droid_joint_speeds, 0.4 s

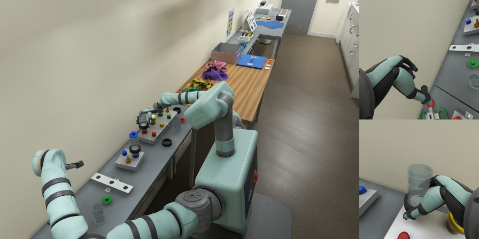R joints 66 78 -66 73 146 -41 10, 629 -356 905, 2 64 -77, 100 -3 0, 65, tips 13 -2 105, 17 76 105, 3 75 105. L joints 89 83 -57 95 119 -79 32, 575 295 1076, 0 0 -100, -90 44 0, 29, tips 13 -11 91, 13 -68 92, 5 -36 62. Torso joints 194. Base. Camera -52 687 1764, 33 -76 -56, -91 -40 2

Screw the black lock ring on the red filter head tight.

[-0.13, -0.09, 0.27, -0.14, 0.02, -0.28, -0.05, 0.22, 0.001, -0.004, 0.000, 0.000, -0.009, 0.000, 0.000, -0.002, 0.000, 0.00, 0.00, 0.00, 0.01, 0.00, 0.00, 0.00, 0.65, 0.000, 0.000, 0.000, 0.000, 0.000, 0.000, 0.000, 0.000, 0.000, -0.001, 0.000, 0.000, 0.000]
